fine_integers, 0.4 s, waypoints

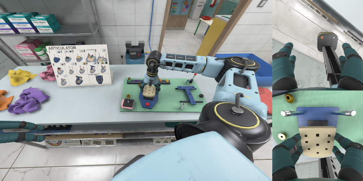R 409 -339 101, -1 0 -100, -70 -72 1, 72, tips 18 -44 131, 19 44 131, -19 44 131, -19 -44 131. L 350 216 275, 0 0 -100, 0 -100 0, 112, tips 19 66 131, 19 -66 131, -19 -66 131, -19 66 131. Base. Head -33 50. Camera 118 -43 577, 54 -35 -76, -55 -84 0
40942,-33887,10091,29048,-11818,-49,7196,1845,-4389,13122,1857,4427,13127,-1857,4408,13137,-1857,-4408,13136,34988,21608,27489,31411,18,-30,11170,1858,6610,13104,1857,-6607,13105,-1857,-6607,13105,-1857,6614,13101,0,0,0,-5803,8677

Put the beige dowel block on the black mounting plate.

40917,-33970,6754,29147,-11730,-120,5702,1845,-2708,13017,1857,1780,12825,-1857,1685,12817,-1857,-1716,12815,35062,21588,27471,31408,24,-30,11170,1858,6610,13104,1857,-6607,13105,-1857,-6607,13105,-1857,6614,13101,2,7,3,-5748,8684
